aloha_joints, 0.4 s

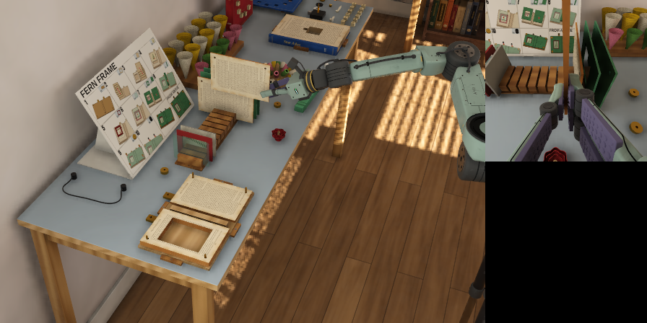R joints 76 104 -89 112 53 -41 -119, 876 -147 154, 88 1 -47, 1 -100 0, 3. Torso joints 603. Base. Camera 330 1406 1220, 29 -72 -63, -92 -38 1
[1.320, 1.815, -1.557, 1.947, 0.922, -0.712, -2.080, 0.02, 0.603, 0.000, 0.000, 0.000]

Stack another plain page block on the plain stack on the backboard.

[1.302, 1.745, -1.516, 1.995, 0.903, -0.739, -1.963, 0.00, 0.603, 0.000, 0.000, 0.000]
